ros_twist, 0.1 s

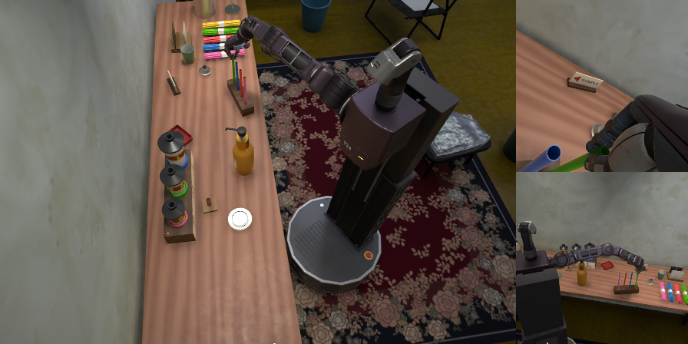R 87 -775 1013, 1 0 -100, 62 -78 0, 4, tips 13 29 105, 20 42 106, 5 48 105, -8 34 50, -18 33 46. Base. Camera 773 363 2160, -31 -42 -85, -80 59 -1

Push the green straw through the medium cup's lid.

twist: {linear: {x: 0.002, y: -0.001, z: 0.144}, angular: {x: 0.00, y: 0.00, z: 0.00}}
gripper: {position: 0.000}
thumb: {thumb_x: 0.000, thumb_y: 0.000, thumb_z: 0.000}
index: {index_x: 0.000, index_y: 0.000, index_z: 0.000}
middle: {middle_x: 0.000, middle_y: 0.000, middle_z: 0.000}
ring: {ring_x: 0.000, ring_y: 0.000, ring_z: 0.000}
little: {little_x: -0.004, little_y: 0.011, little_z: 0.001}
cmd_vel: {linear: {x: 0.000, y: 0.000}, angular: {z: 0.00}}
